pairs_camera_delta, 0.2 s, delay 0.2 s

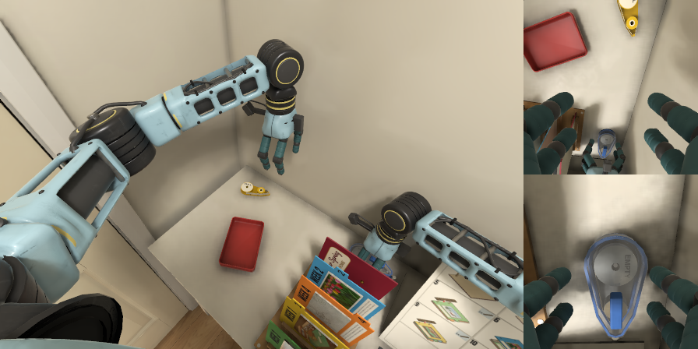R 286 220 656, 1 65 76, 64 -58 50, 68, tips 19 -42 131, 19 42 132, -19 43 132, -19 -44 131. L 48 -44 595, 8 69 72, 50 -65 57, 64, tips 19 40 131, 19 -40 131, -19 -40 131, -19 40 131. Base. Camera 676, 0 -66 -75

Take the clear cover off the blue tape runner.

R: position x=+5 y=+8 z=+15 rotation rx=-1.0 ry=-0.5 rz=+0.5 grip=-8 thumb thumb_x=+0 thumb_y=+8 thumb_z=+0 index index_x=+0 index_y=-1 index_z=+0 middle middle_x=+0 middle_y=-8 middle_z=+0 ring ring_x=+0 ring_y=+8 ring_z=+0 | L: position x=+1 y=-1 z=+2 rotation rx=-0.1 ry=-0.1 rz=+0.1 grip=+1 thumb thumb_x=+0 thumb_y=+0 thumb_z=-1 index index_x=+0 index_y=+0 index_z=+0 middle middle_x=+0 middle_y=+0 middle_z=+0 ring ring_x=+0 ring_y=+0 ring_z=+0 | base forward=+0 left=+0 turn_left=+0.0
